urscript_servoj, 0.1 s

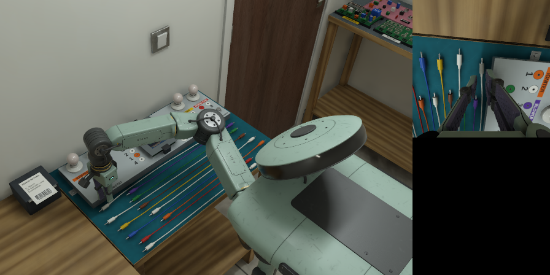R joints 25 106 -80 96 -73 98 -20, 682 222 920, 0 0 -100, 100 9 0, 17. Torso joints 584. Base. Camera -166 676 2112, 48 -52 -70, -70 -71 5
servoj([0.4302, 1.8508, -1.3974, 1.6837, -1.2698, 1.7020, -0.3578])
rq_move(219)
set_torso([0.584])
set_base([0.000, 0.000, 0.0000])

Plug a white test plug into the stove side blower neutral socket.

servoj([0.4317, 1.8448, -1.4069, 1.6905, -1.2761, 1.6921, -0.3389])
